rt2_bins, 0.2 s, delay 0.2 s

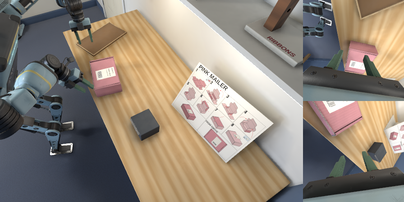R 497 -193 938, 54 -7 -84, 83 -13 54, 50. L 490 168 946, 3 -30 -95, 99 11 0, 60. Base. Camera 712 -805 1694, 10 53 -84, 98 -19 0

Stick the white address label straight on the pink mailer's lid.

1 128 128 128 128 128 128 139 128 128 128 128 128 128 116 128 128 128
